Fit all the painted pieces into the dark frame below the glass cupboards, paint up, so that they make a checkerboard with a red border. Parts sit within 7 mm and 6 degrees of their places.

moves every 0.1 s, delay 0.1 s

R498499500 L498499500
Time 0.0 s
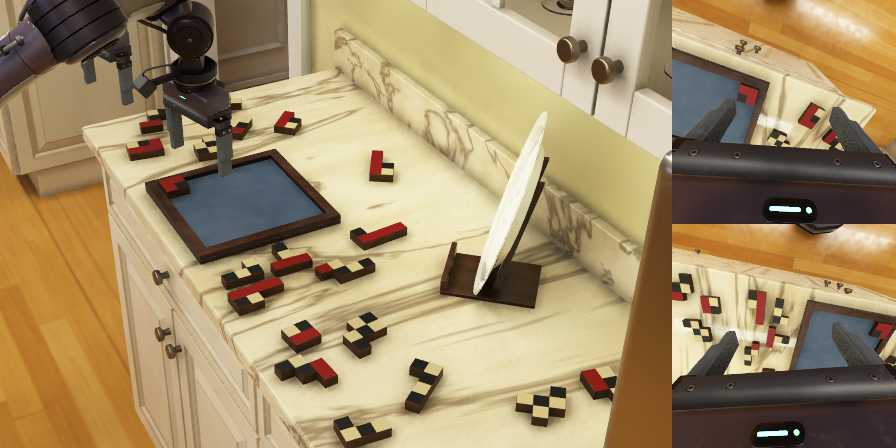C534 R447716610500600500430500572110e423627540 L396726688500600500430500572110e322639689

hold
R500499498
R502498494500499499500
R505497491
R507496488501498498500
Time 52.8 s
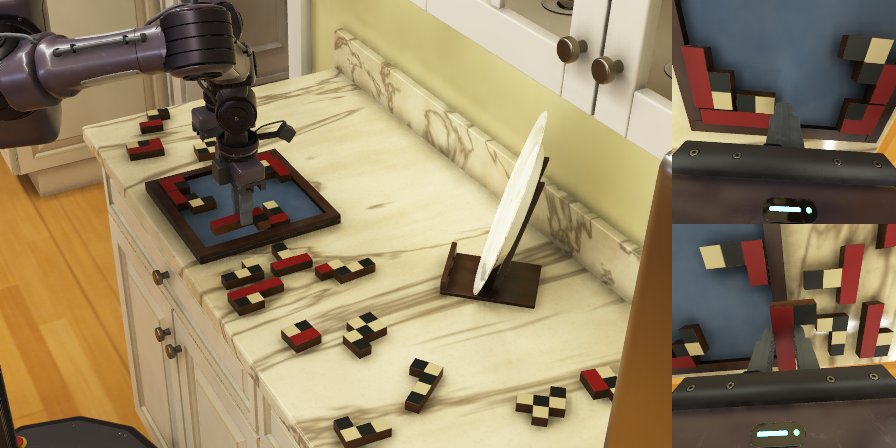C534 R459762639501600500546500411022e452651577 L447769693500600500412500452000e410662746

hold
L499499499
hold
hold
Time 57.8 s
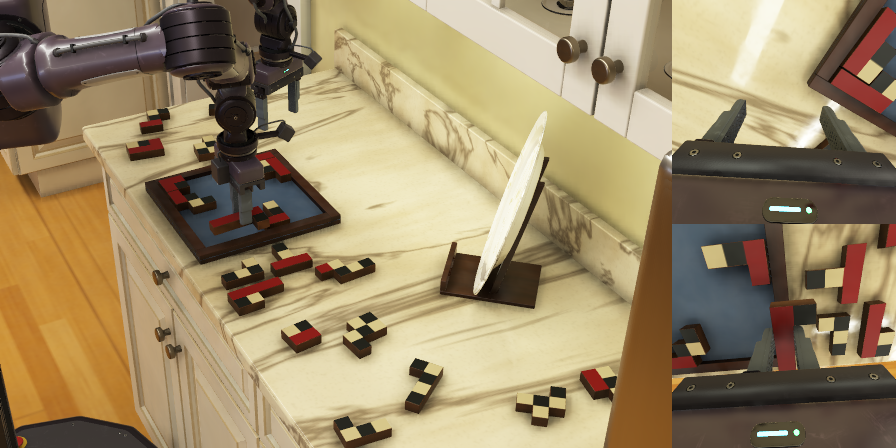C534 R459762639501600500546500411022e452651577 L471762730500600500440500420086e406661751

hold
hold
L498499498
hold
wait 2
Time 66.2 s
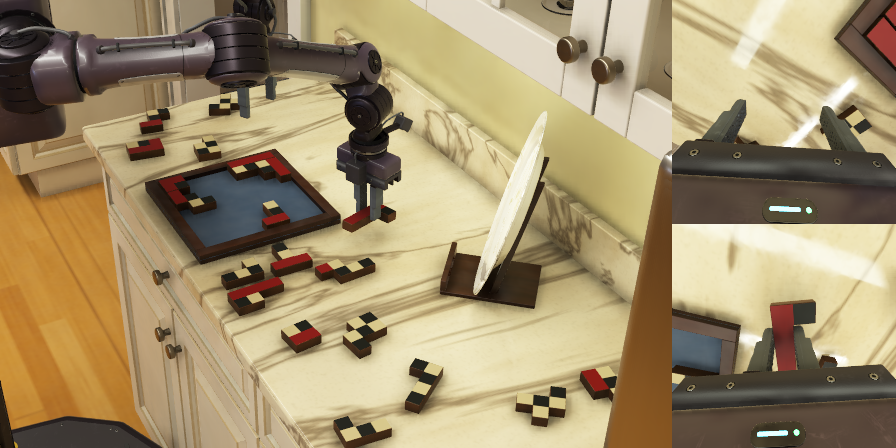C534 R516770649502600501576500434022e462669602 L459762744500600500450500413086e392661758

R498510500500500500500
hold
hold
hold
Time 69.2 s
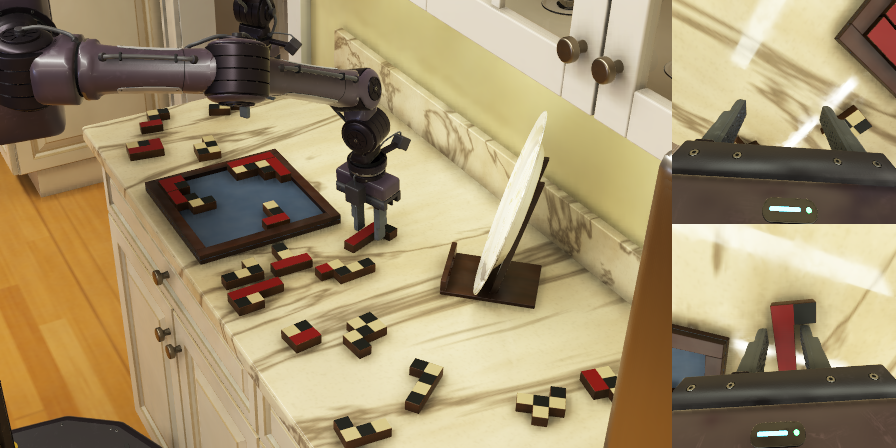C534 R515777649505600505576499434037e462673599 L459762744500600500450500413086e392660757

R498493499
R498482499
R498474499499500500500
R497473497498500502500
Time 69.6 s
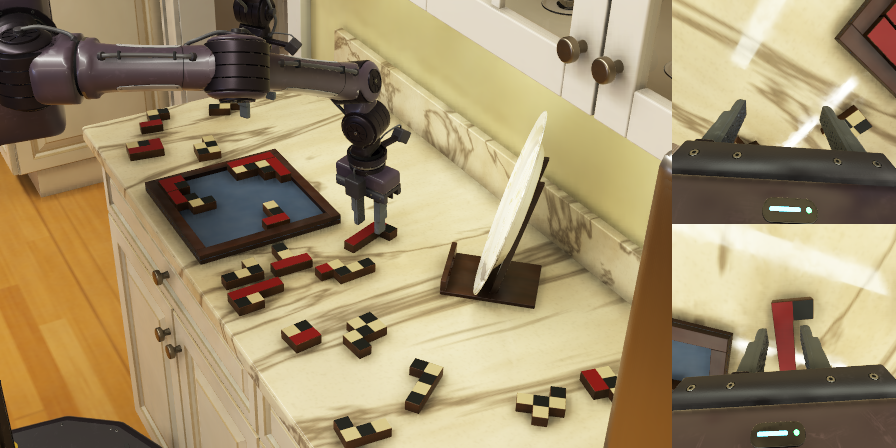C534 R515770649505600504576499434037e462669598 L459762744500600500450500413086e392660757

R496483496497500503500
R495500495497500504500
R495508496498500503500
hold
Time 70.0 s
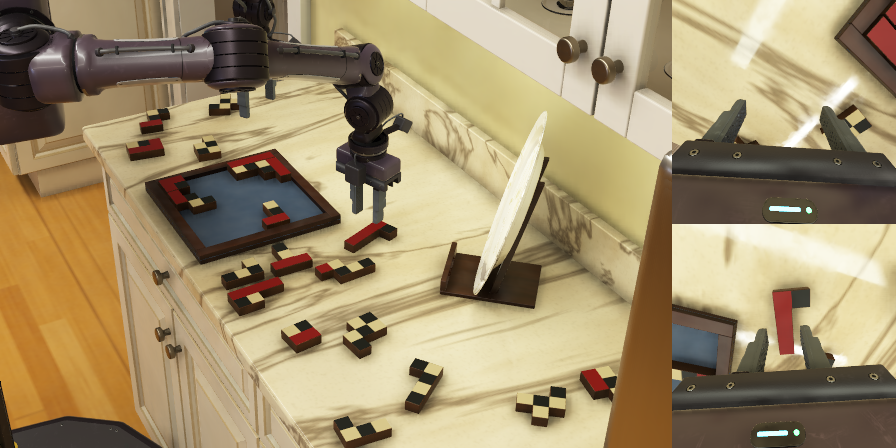C534 R514768647500600501576500434037e462668600 L459762744500600500450500413086e392660757

R499500498499500500500
hold
hold
R496509499
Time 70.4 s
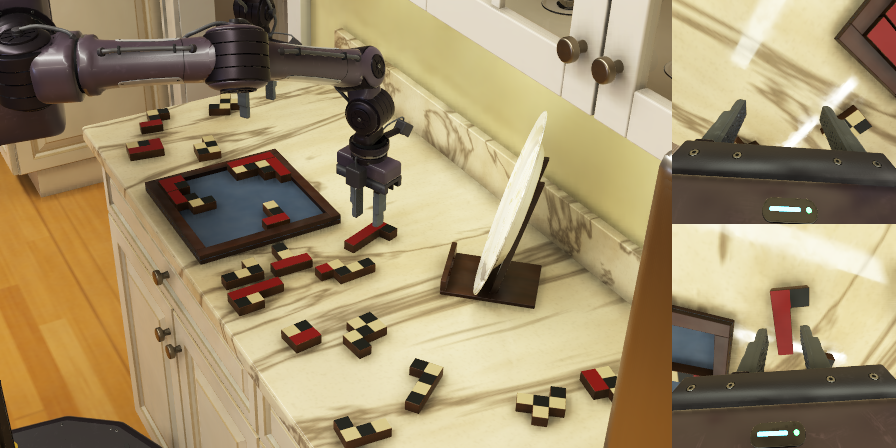C534 R514768647500600500576500434037e462668601 L459762744500600500450500413086e392660757

R496518498
R497519498
R499514499501500500475
R498508499
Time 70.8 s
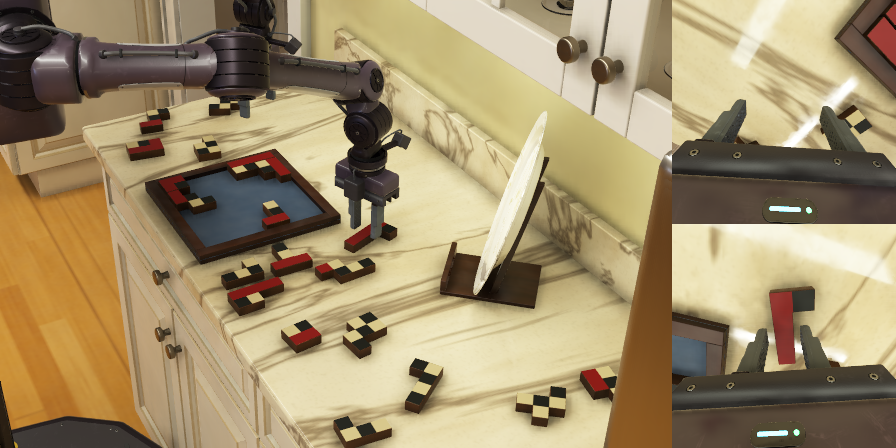C534 R514776647500600500576500434037e462673602 L459762744500600500450500413086e392660757

R498502499500500500500
R498499499
hold
hold
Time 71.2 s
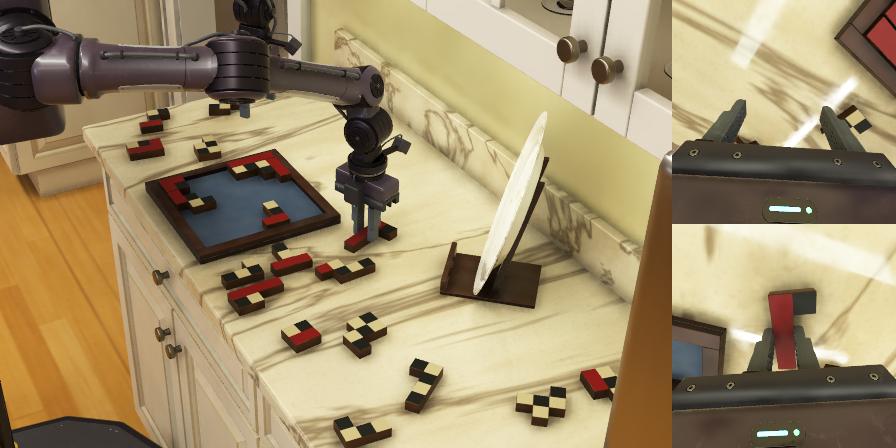C534 R513777647500600500576500434022e462673602 L459762744500600500450500413086e392660757

R498496499
R498485499
R497473500
R488467506500502500500
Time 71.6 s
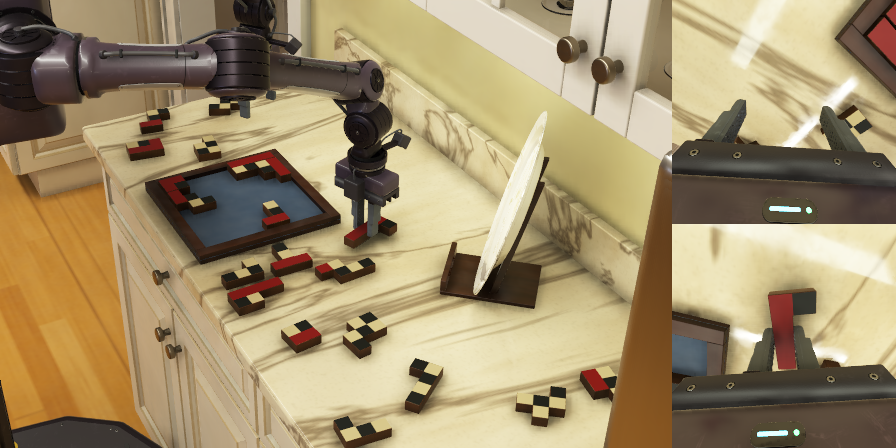C534 R513771647500600500576500434022e462669600 L459762744500600500450500413086e392660757

R476469513500503500500
R462481522500505500500
R451494529500506501500
R446499532500507501500
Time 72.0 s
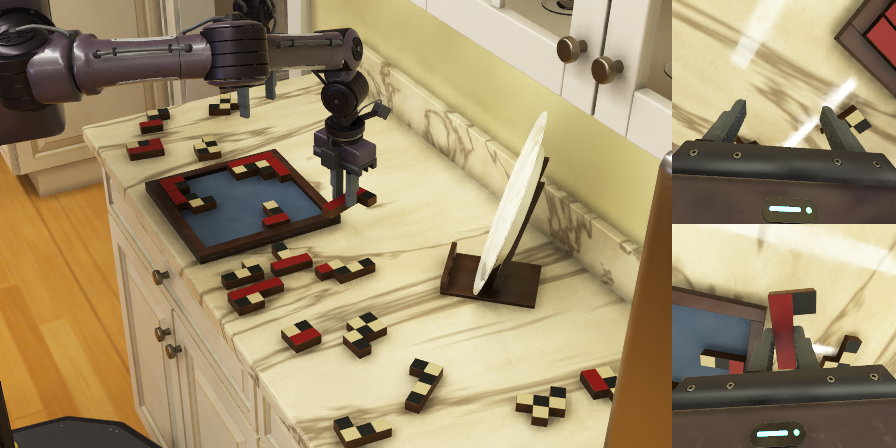C534 R498762656500600500571500429022e462664597 L459762744500600500450500413086e392660757

R446500533500507500500e500502514
R446500533500507500500e499502520
R445500533500508500500
R445499533500508500500e497505527
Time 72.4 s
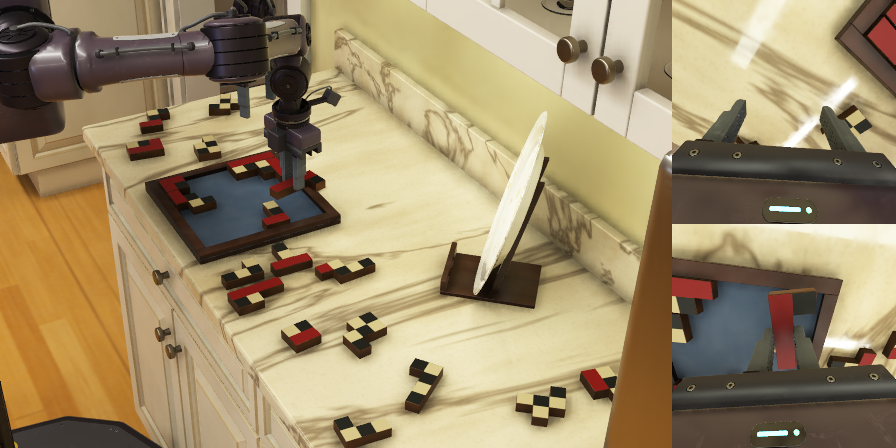C534 R477763669500600500563500423022e462665601 L459763744500600500450500413086e393660757

R446498533500507501500e495497533
R446499532500507501500e493498535
R447500532500507500500e490498538
R450501530500507500500e488499538
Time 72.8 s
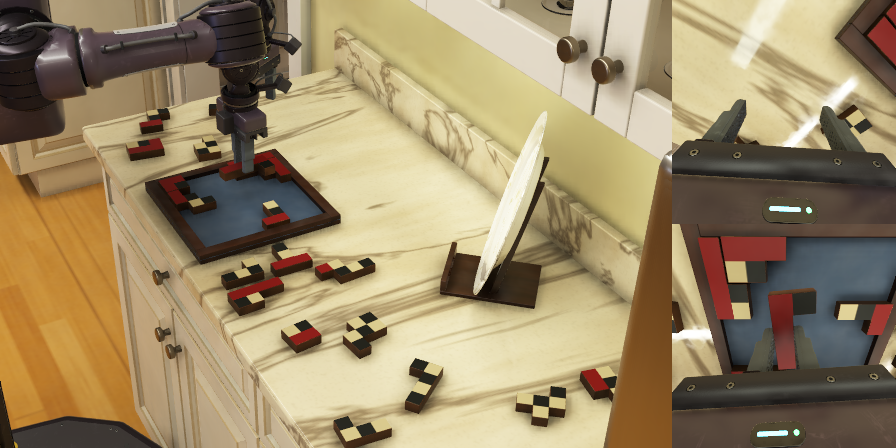C534 R450763686500600500553500415022e459664619 L459763744500600500450500413086e392661757

R456502526501506500500e487501534
R470509517501504500500e490509524
R485513507500502500500
R495509501
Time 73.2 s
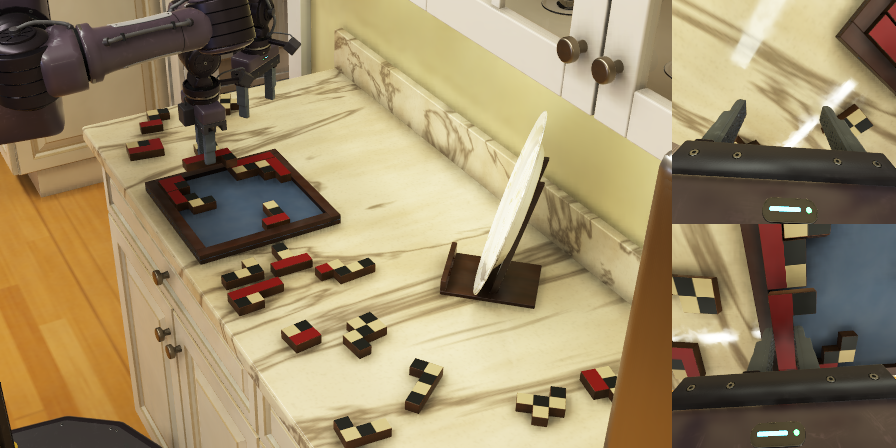C534 R436766695500600500548500412022e454667629 L459762745500600500450500413086e393661757

hold
hold
hold
R498499499
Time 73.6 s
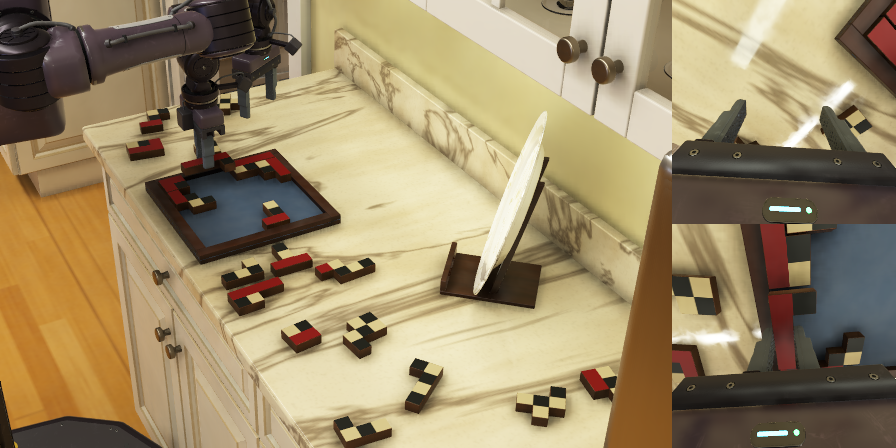C534 R436767695500600500547500412022e454667630 L459762744500600500450500413086e393661757

R499501499500501500500
R500503498
R500503497
R500502498
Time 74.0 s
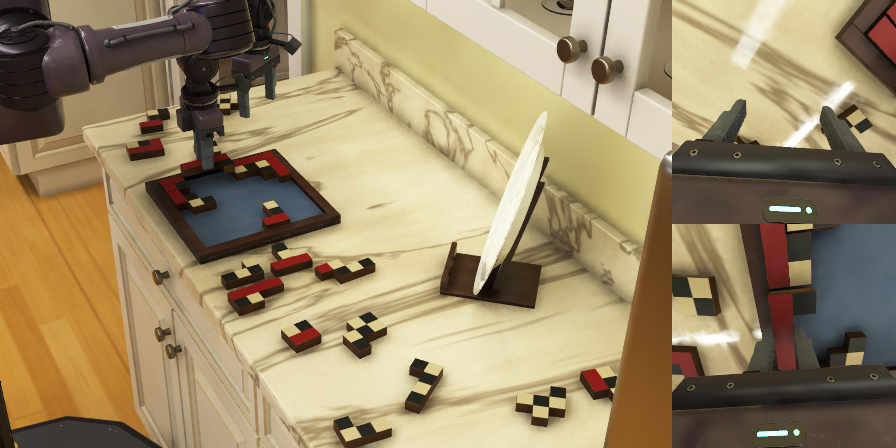C534 R436768694500600500547500412022e454668630 L459762744500600500450500413086e393661757

R499502499
R499502499
R499502498
R500503498
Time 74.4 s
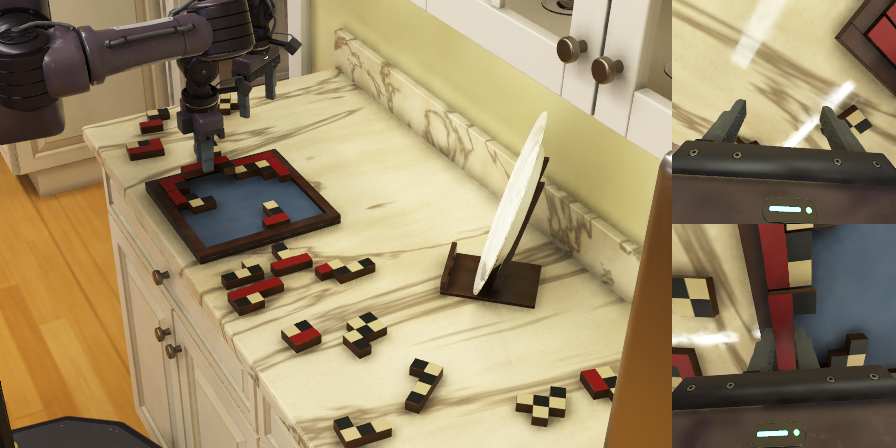C534 R436769695500600500547500412022e454669630 L459762744500600500450500413086e392661757

R500504498
R499505499
R499505499
R499505499
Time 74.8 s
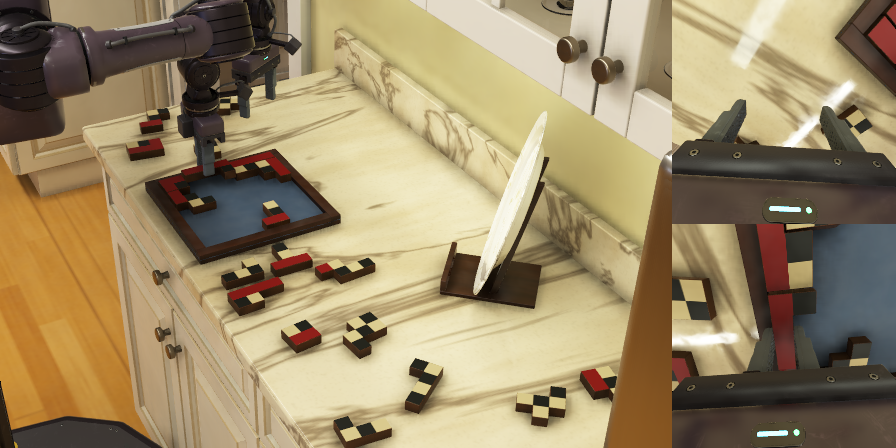C534 R436772695500600500547500412022e454670630 L459762744500600500450500413086e392661757

R499504499501499500500
R499503500
R499502499
hold
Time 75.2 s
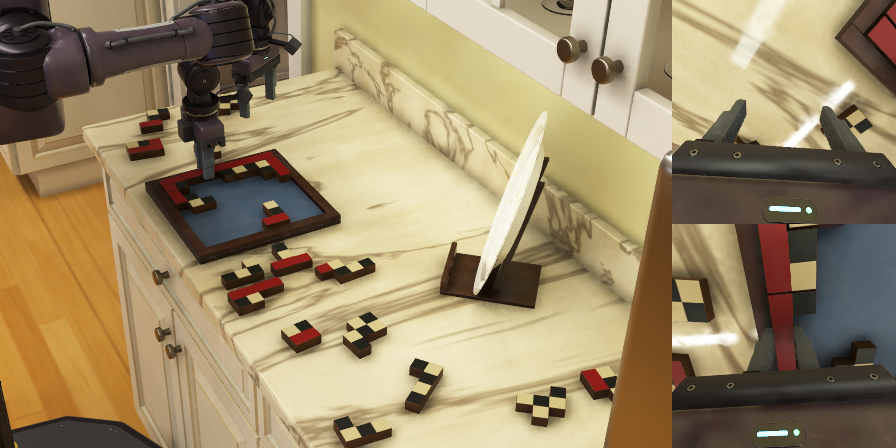C534 R436774695500600501548501412022e454671630 L459762744500600500450500413086e392661757

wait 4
R500499498
hold
hold
hold
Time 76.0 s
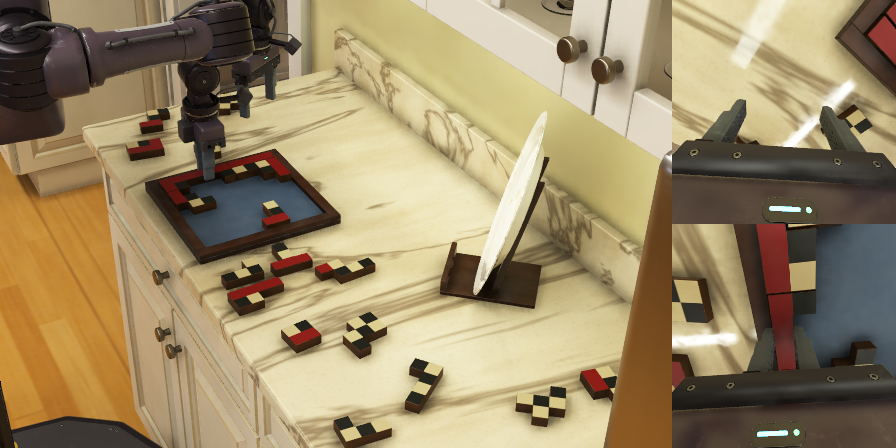C534 R436774695500600501547501412022e454671630 L459762744500600500450500413086e393661757

R499499499500500500510
R499499499500500500507
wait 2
R500492498
R500480498
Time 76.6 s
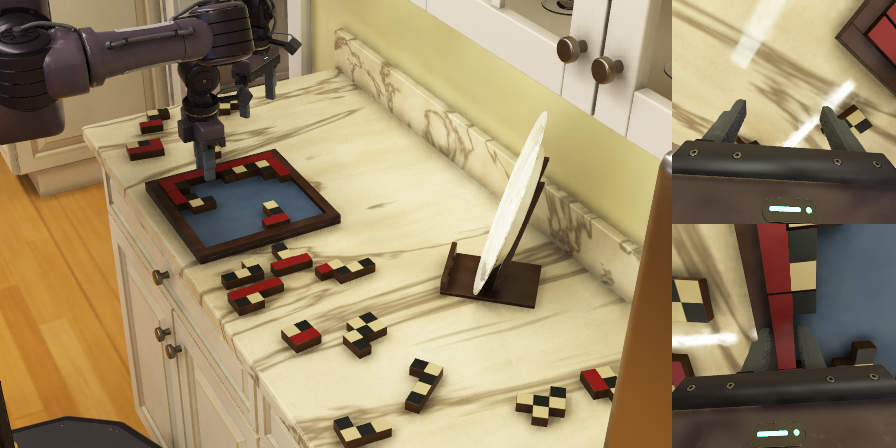C534 R436773695500600500548500412029e454671630 L459762744500600500450500413086e392661757

R503473489
R510476471
R516483456500501500504
R520493446
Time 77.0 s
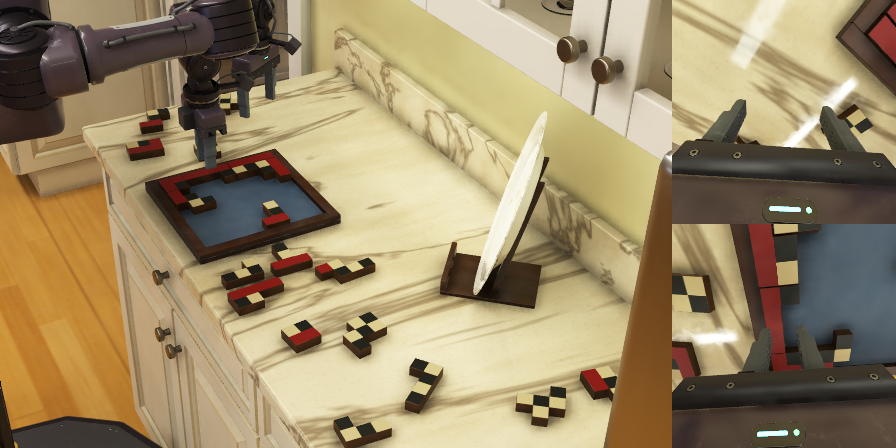C534 R440763687500600501547501412029e459664618 L459762745500600500450500413086e393661757

R521499442500501500506e510492447
R521500442
R521499443499501500505
R521499443
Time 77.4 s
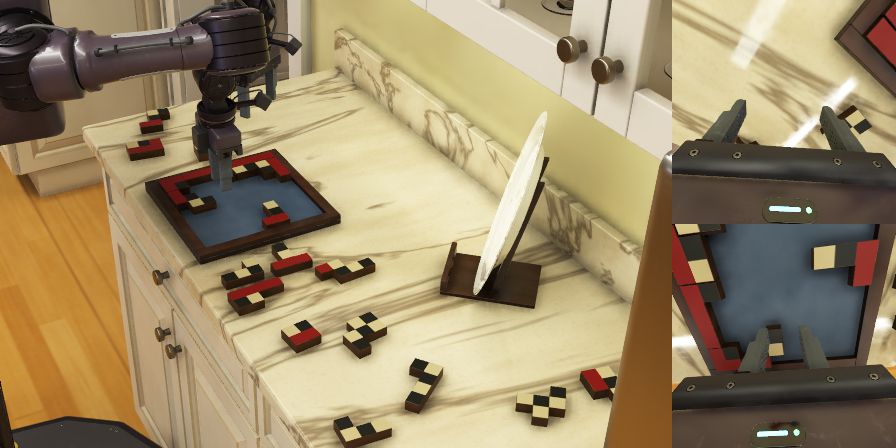C534 R450762662500600501546501411038e462661593 L459762744500600500450500413086e392661757

R520500443500501500500
R521500442e486496444
R522500442500501500504e482497448
R521499443e479500452
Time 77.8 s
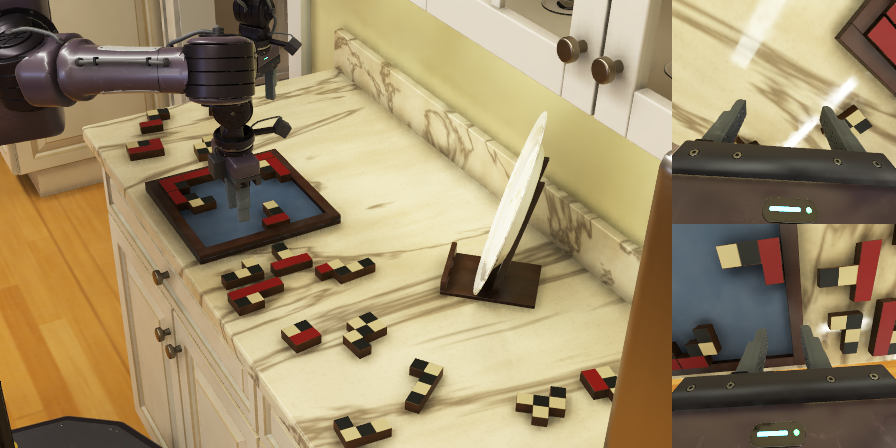C534 R458762640500600501545501411038e458660573 L459762744500600500450500413086e392661757

R521499443499501500503
R521500443
R521500443499501500500
R521499444500501500500
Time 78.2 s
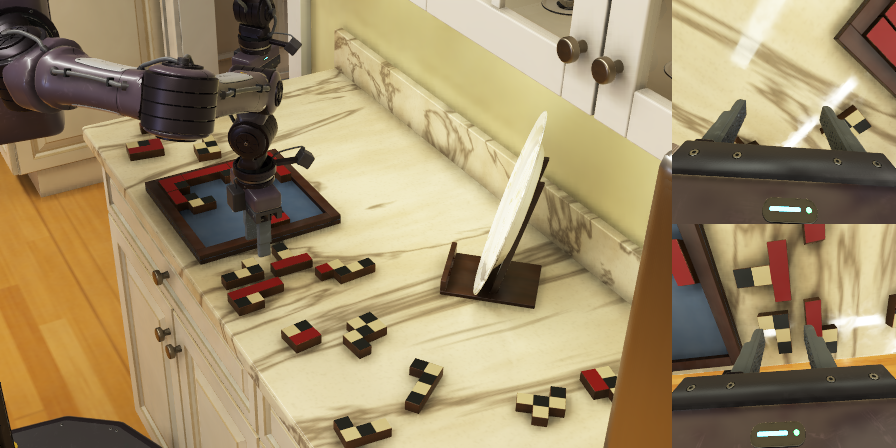C534 R470763611500600501544501410045e443662546 L459762744500600500450500413086e393660757

R521499444500501499505
R520499443499501499500
R521499443499501500500
R521499444499501500500
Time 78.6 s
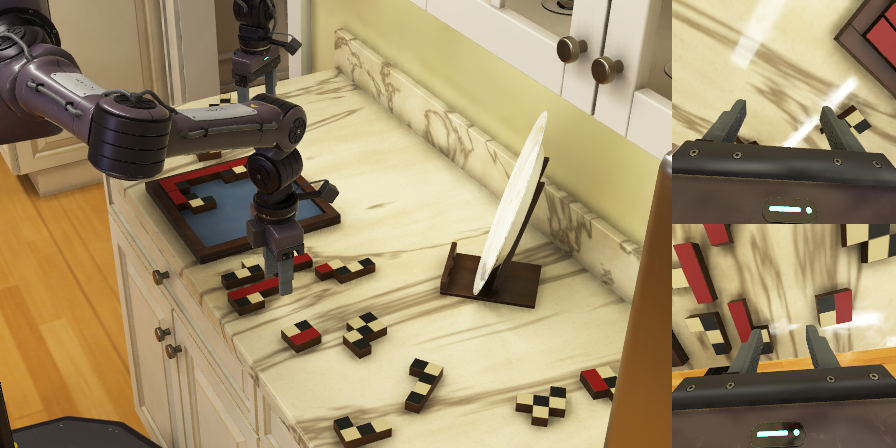C534 R479763586500600501542501409050e431667535 L459762744500600500450500413086e393660757

R521499444500501499505
R520499445
R520499444499501500500
R521499444
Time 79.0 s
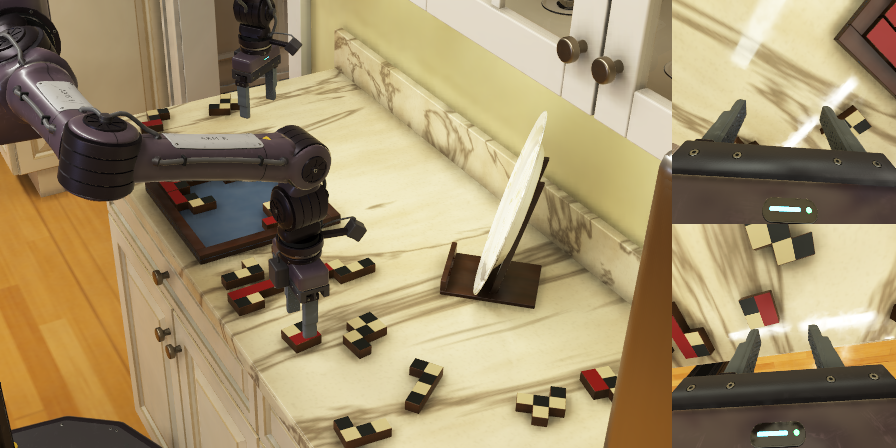C534 R489763560500600501541501409055e425669531 L459762744500600500450500413086e393660757

R521499445499501500504
R521498445
R520500447
R518503452499501499500
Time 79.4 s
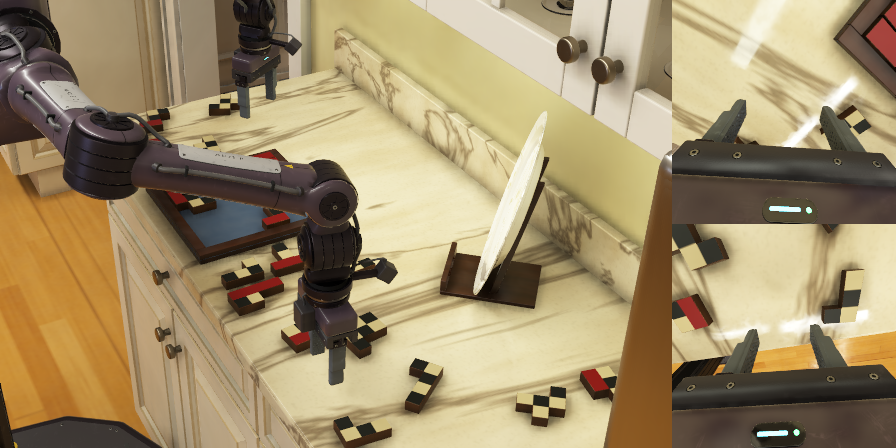C534 R499763535499600501540501408059e431669534 L459762744500600500450500413086e393660757

R513508464
R506513481
R501513493500500499503
hold
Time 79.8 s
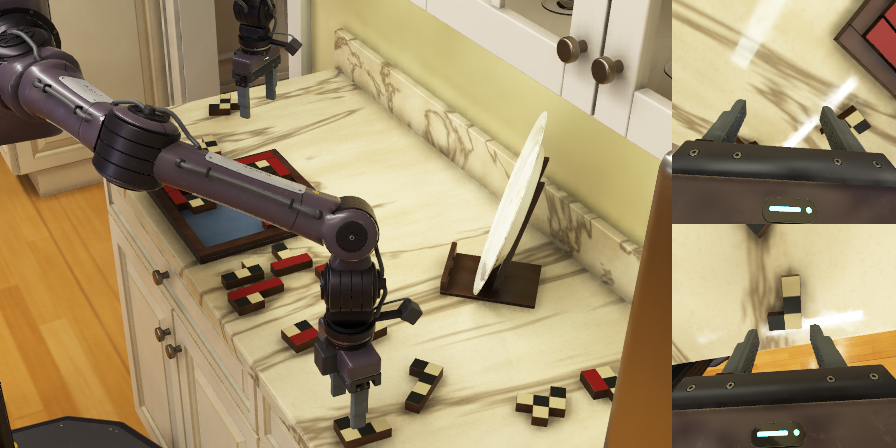C534 R505768522500600500539501408059e437670539 L459762744500600500450500413086e393660757

hold
hold
hold
R499499501
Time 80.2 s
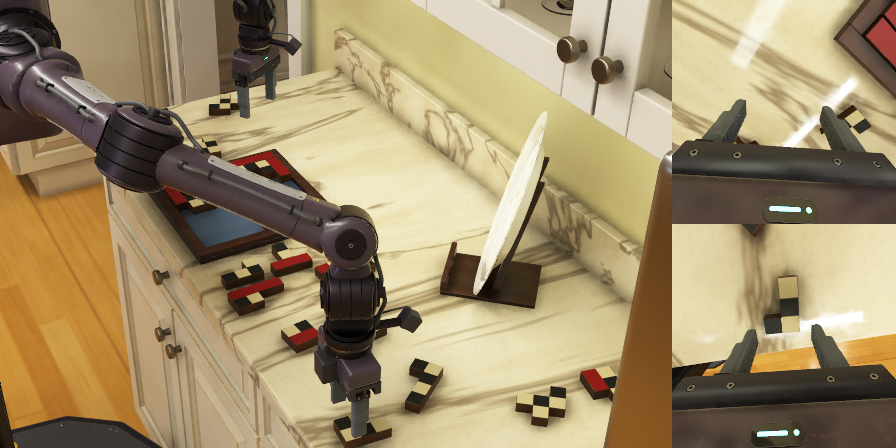C534 R505769522500600501539501408062e437670539 L459762744500600500450500413086e393660757

hold
hold
hold
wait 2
R497498502
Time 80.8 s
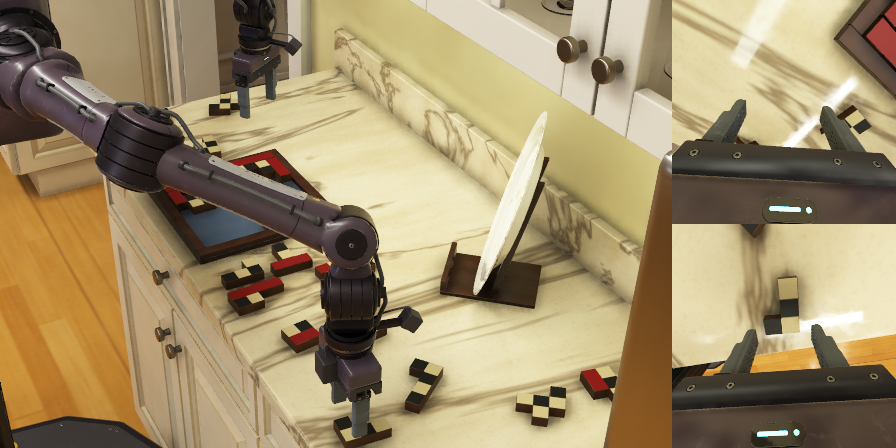C534 R505769522500600501539501408062e437670539 L459762744500600500450500413086e393660757

R497498503
hold
hold
R498500500
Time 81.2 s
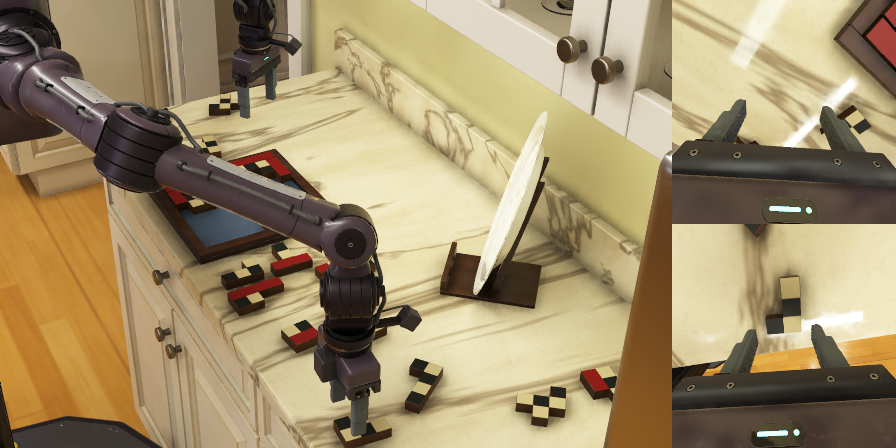C534 R504769522500600501539500408062e436670539 L459762744500600500450500413086e393660757

R498507501499501500500
R497515501
R497517501
R498514501500500500474
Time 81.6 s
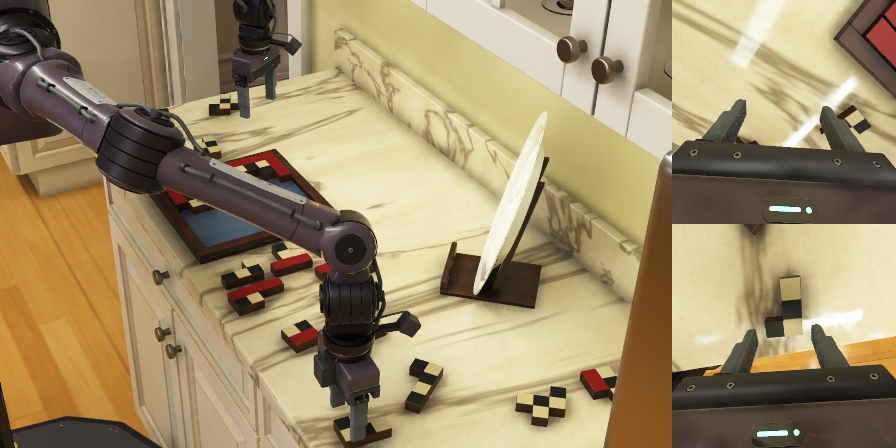C534 R504773522500600500538500407062e438672540 L459762744500600500450500413086e393660757

R498508501
hold
hold
hold
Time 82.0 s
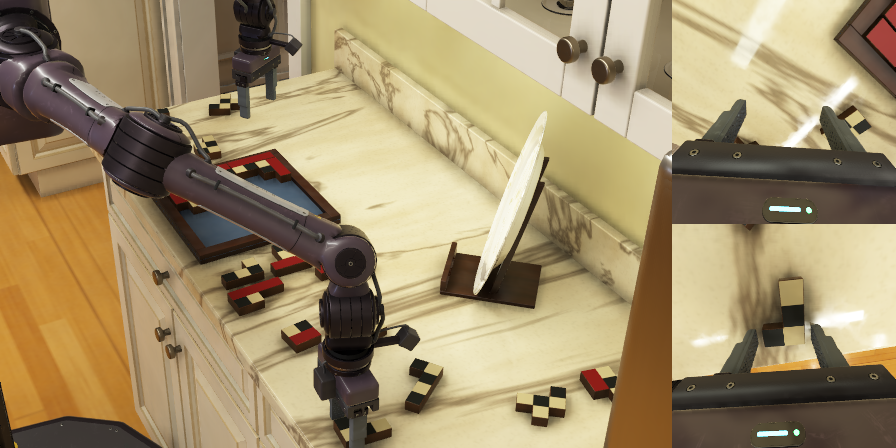C534 R504777522500600500538500407048e438673541 L459762744500600500450500413086e393660757

hold
R499496501 L499500498
R499485501 L498500487500497500500
R498474502500501500500 L497499473500493500500
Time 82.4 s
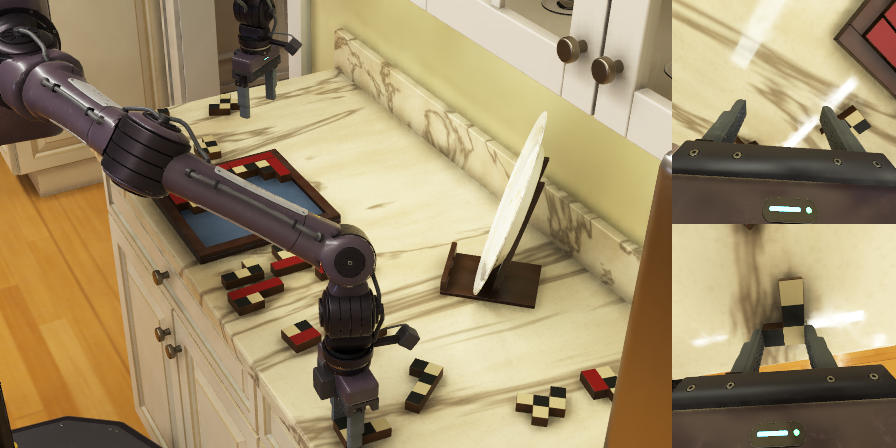C534 R504776523500600500538500408046e438672540 L459762743500600500451500413086e393661757

R495467509500504500500 L496499459500489500500
R492467519500509500500 L496499448500486500500
R488480536500518501500 L496499444500485500500
R485493551500526501500 L496499444500485500500
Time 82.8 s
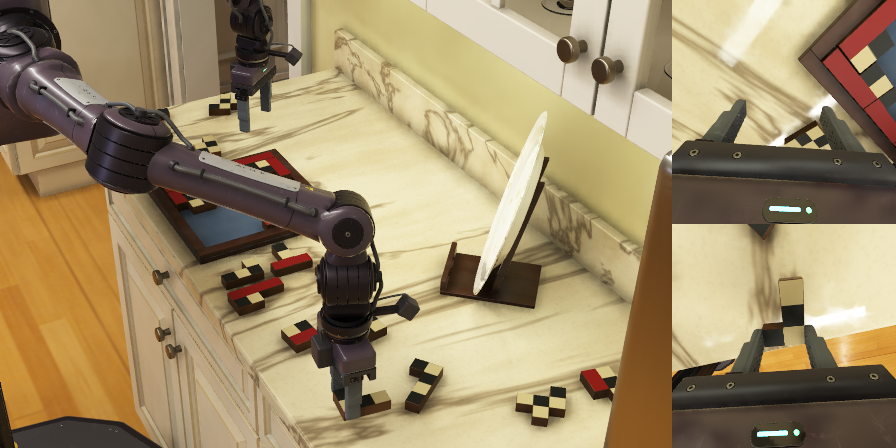C534 R502763529500600500527500404046e431669535 L458762723500600500467500406086e398663752

R484498558500529500500 L497500444500485500500
R483499559500529500500 L496500444500485500500
R482499558500529500500 L496499443500485499500e523498467
R483499558501530500500 L496499443500485500500e523496463
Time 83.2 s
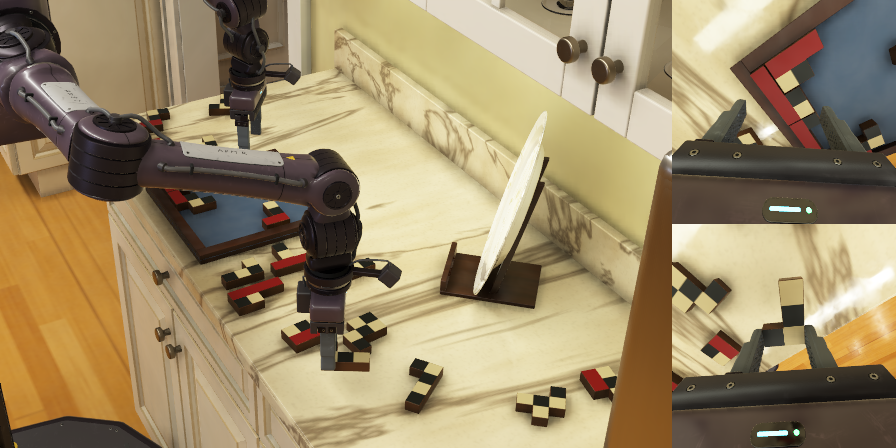C534 R496762554500600499485499401046e429670533 L458762698500600500490500401086e408665741

R483499557501530500500 L496499443499485500500e521502462
R483500558501530500500 L496500444499485500500e519501459
R484499559500530500500 L496500449500486500500e516500460
R483499558500529501500 L496499456500488499500
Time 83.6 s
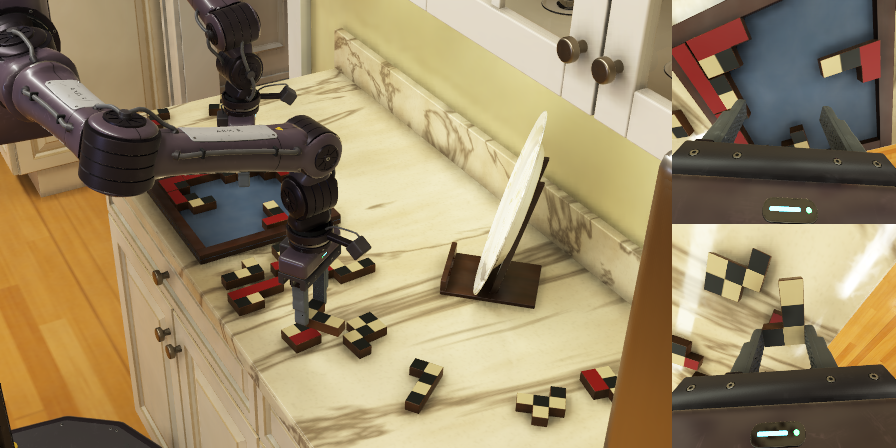C534 R489763579500600500443500418046e435669537 L457763672499600500512501401086e416665724

R483498557500529500500 L497499467499491499500
R484498557500530500500 L498499478500494500500
R484499554501528500500e525498527 L498499490500497500500e503502489
R486499547501524500500
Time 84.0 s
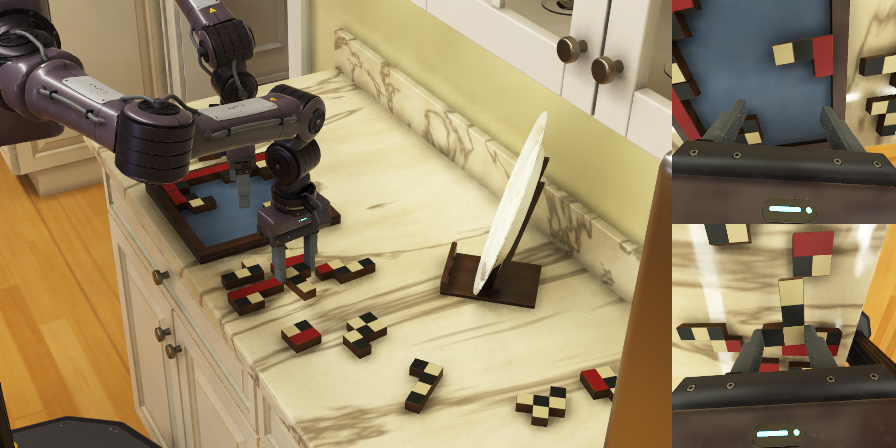C534 R482762604500600500413500450046e445669548 L456762659500600501525501403086e418666716

R489499535500518500500
R492499523500512500500
R496499511501506500500
R498499503
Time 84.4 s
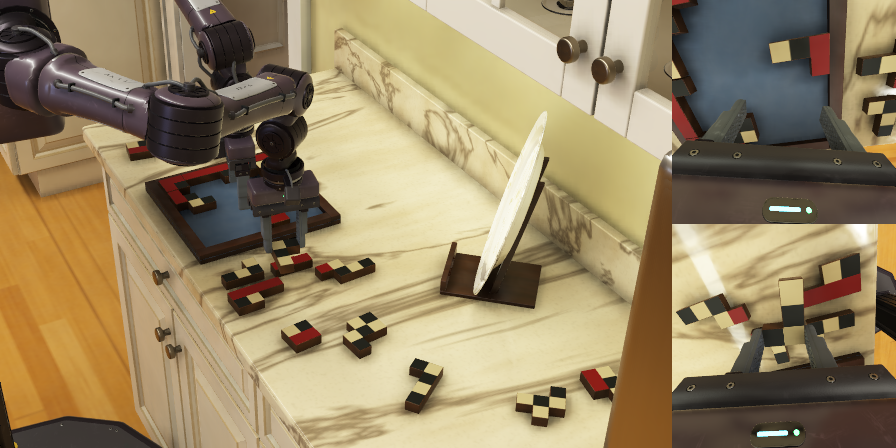C534 R478762618500600500404500473046e450670554 L456763659500600500525500403086e418666716

R499499500500501500500
hold
hold
hold
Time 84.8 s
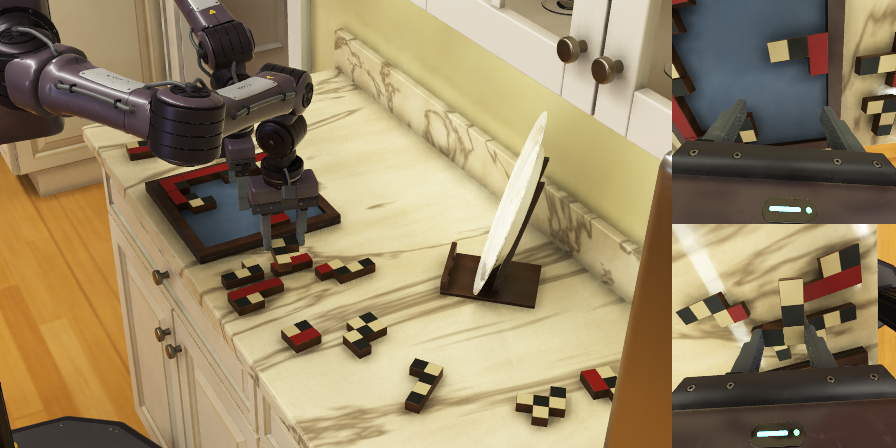C534 R478762618499600500403500474046e450670554 L456762659500600500525500403086e418666716

hold
L498499501
R499500500 L498499502
hold
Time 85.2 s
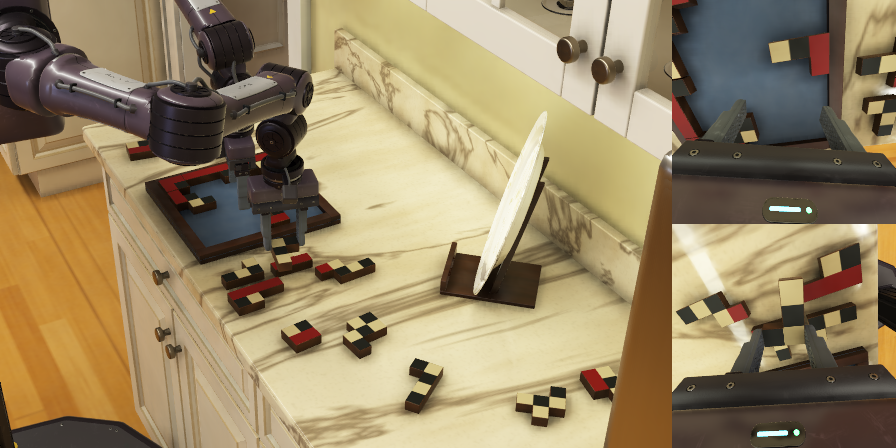C534 R478762618499600500403500474046e450670554 L456762659500600500525500403086e418666717

hold
hold
B500498501
B500492504
B500483509
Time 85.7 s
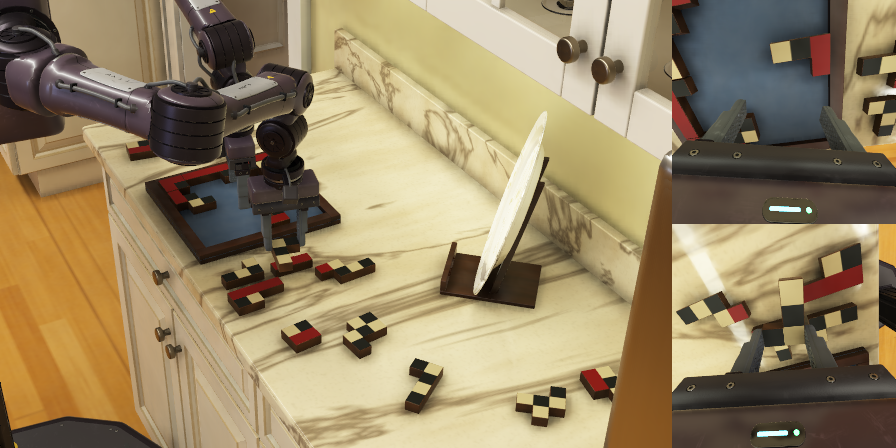C534 R479762618500600500404500473046e451670554 L456762659500600500525500403086e418666716

B500473514
B500464518
B501457522
B501452524
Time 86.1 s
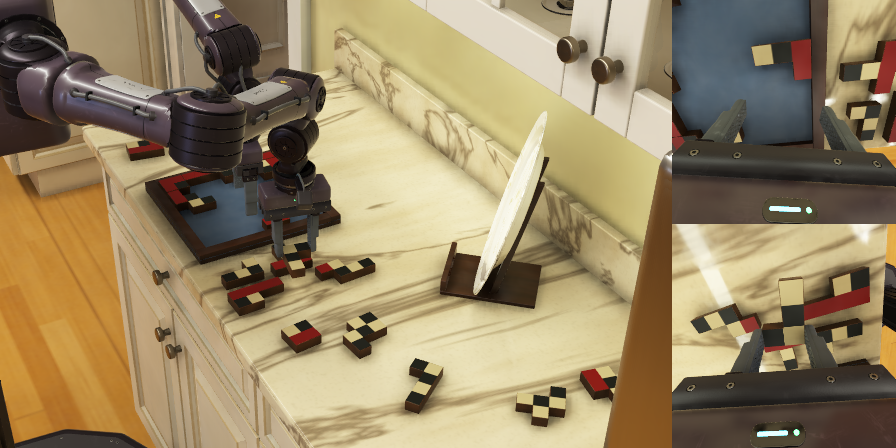C534 R486762611500600500405500468046e461670546 L461762651500600500531500405086e420666706

B501449526
B501448527
R498498501 B501449527
B501451526
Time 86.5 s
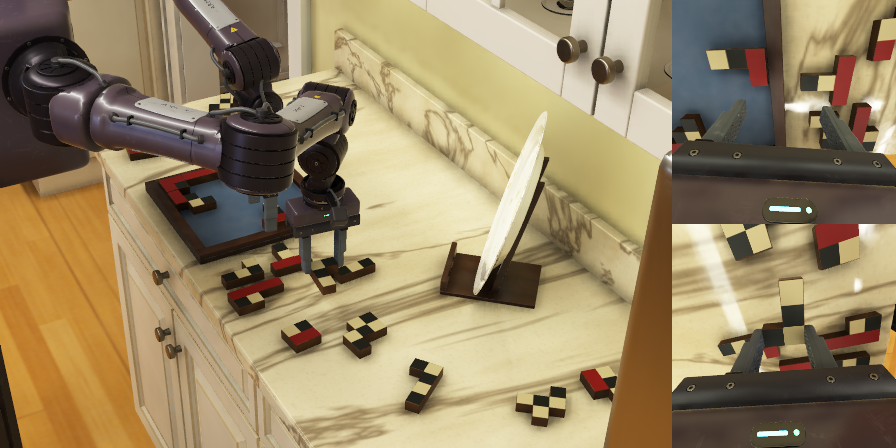C534 R497763601499600500408499460046e478670534 L470762638500600500538500408086e424666690

B501454525
B501459522
B501466517
R498499501 B500475513
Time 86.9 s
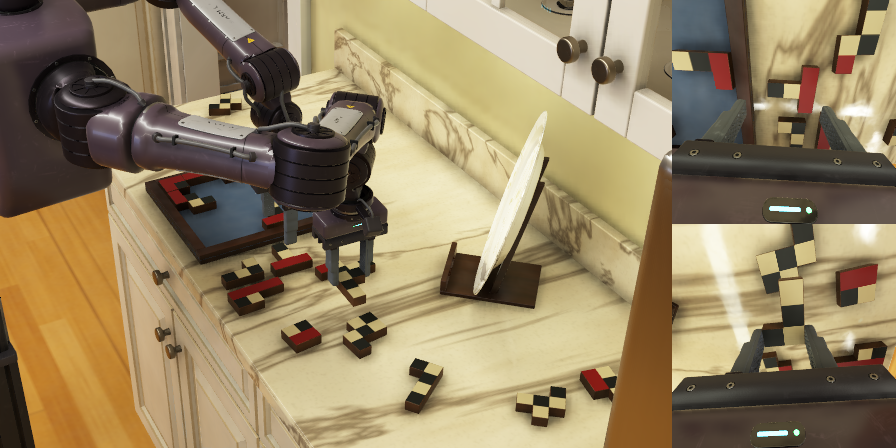C534 R507762594499600500411499454046e493670526 L477762629500600500544500410086e428666679

B500484508
B500494504
hold
hold
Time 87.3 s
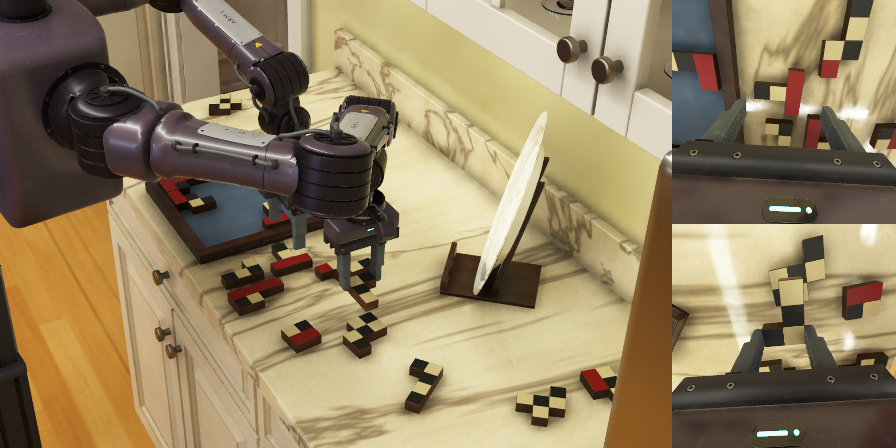C534 R509762593499600500412500453046e496670525 L479762628500600500546500411086e428666676

hold
hold
hold
hold
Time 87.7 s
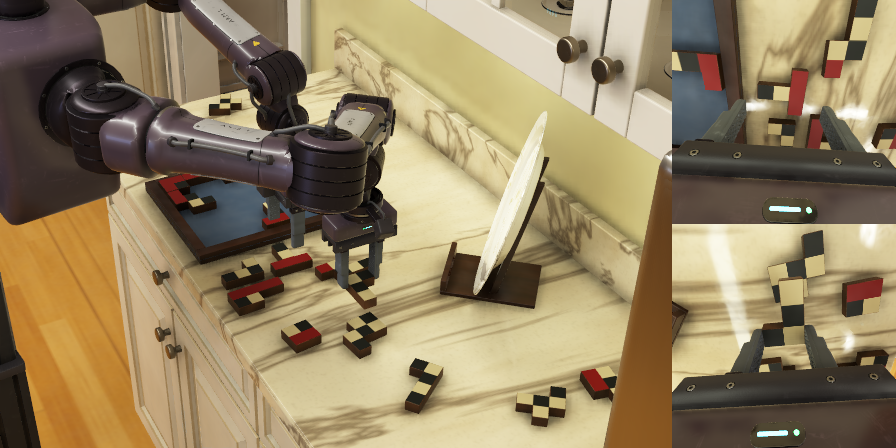C534 R509762593499600500412500453046e496670525 L478762628500600500546500411086e429666676

hold
hold
hold
L498506502
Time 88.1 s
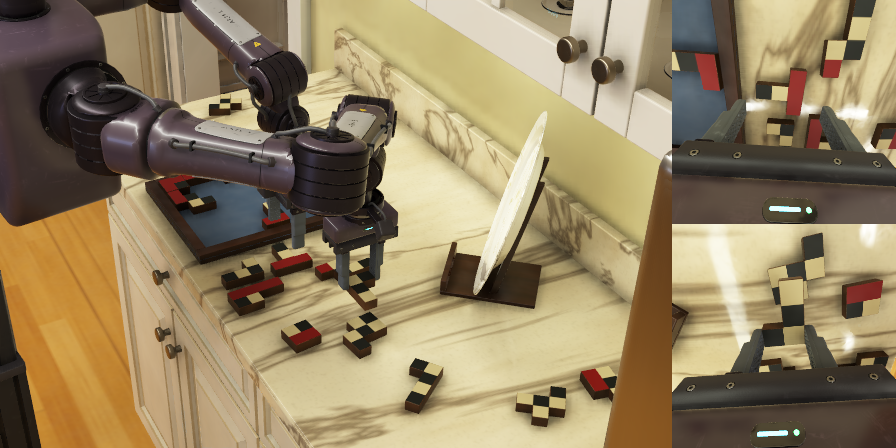C534 R509762593499600500412500453046e496670525 L478762628500600500546500411086e429666676

L498513502
L497515502
L497515503
L497516503
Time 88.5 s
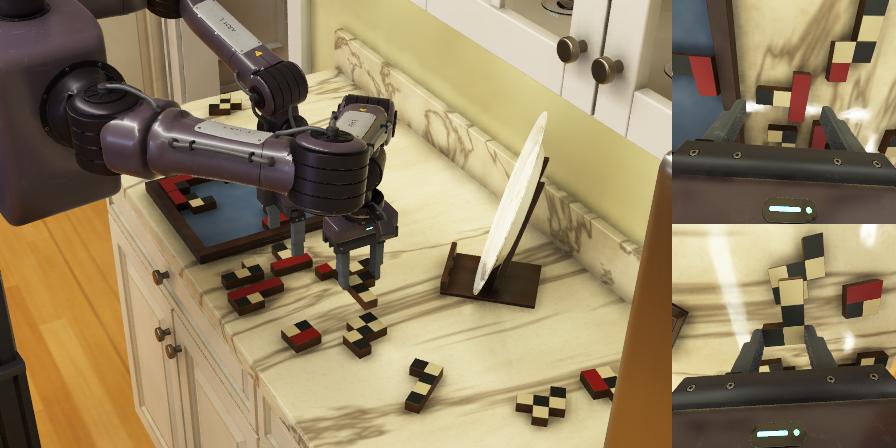C534 R509762593499600500412500453046e496670525 L478769629500600500546500411086e429670676

L498516503
L498516501
L498513500500500499474
L498507500
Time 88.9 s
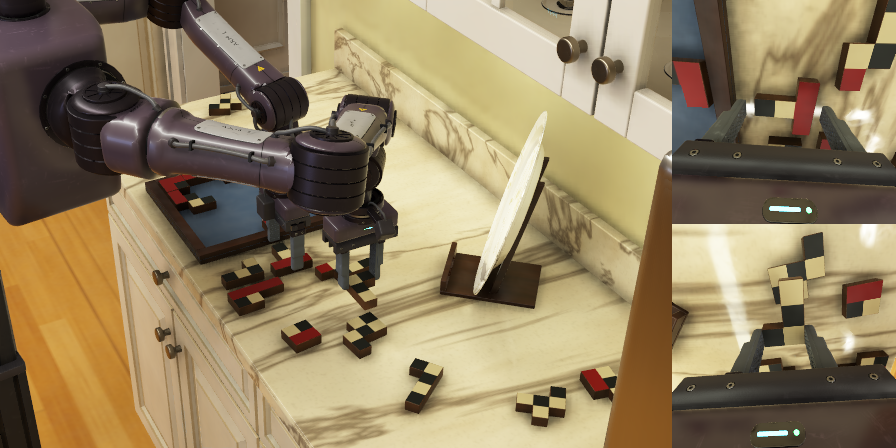C534 R509762593499600500412500453046e496670525 L478775630500600500546500411086e429673675

hold
hold
L499499501
hold
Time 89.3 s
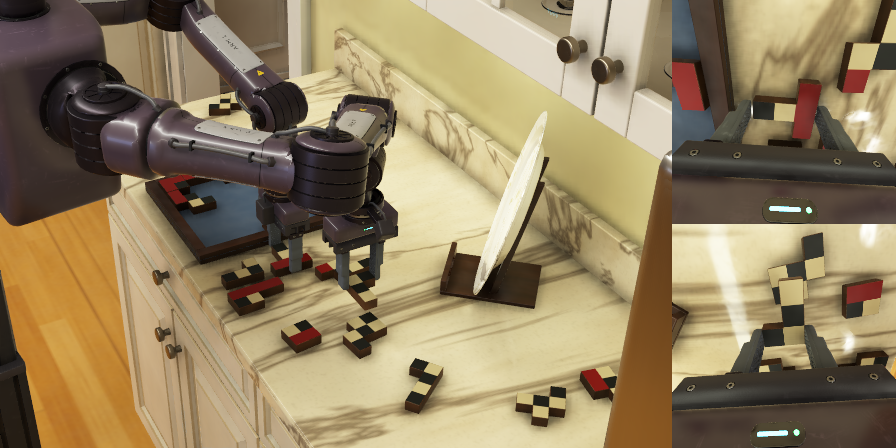C534 R509762593499600500412500453046e496670525 L478777630500600500546500411071e429674675

hold
hold
L498497500
L498487500
L497475501
